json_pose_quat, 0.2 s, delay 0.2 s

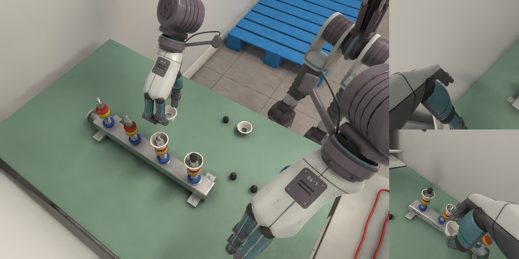R 663 -139 186, 0 -1 -100, 96 29 0, 40, tips 21 27 153, 34 87 155, 9 87 154. L 729 242 322, 0 0 -100, -100 0 0, 119, tips 21 13 152, 30 -130 154, 6 -130 154. Base. Camera 900 271 794, -35 -43 -83, -77 64 -2
{"right": {"position": [0.663, -0.139, 0.186], "rotation": [0.001, 0.594, 0.804, -0.003], "gripper": 0.040, "thumb": [0.021, 0.027, 0.153], "index": [0.034, 0.087, 0.155], "middle": [0.009, 0.087, 0.154]}, "left": {"position": [0.729, 0.242, 0.322], "rotation": [0.001, 0.707, -0.707, 0.000], "gripper": 0.119, "thumb": [0.021, 0.013, 0.152], "index": [0.030, -0.130, 0.154], "middle": [0.006, -0.130, 0.154]}, "base": [0.000, 0.000, 0.000]}

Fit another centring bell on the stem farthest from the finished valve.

{"right": {"position": [0.717, -0.221, 0.220], "rotation": [0.003, 0.628, 0.778, 0.000], "gripper": 0.025, "thumb": [0.022, 0.039, 0.151], "index": [0.033, 0.079, 0.153], "middle": [0.009, 0.083, 0.153]}, "left": {"position": [0.729, 0.242, 0.323], "rotation": [0.000, 0.707, -0.707, 0.000]}}
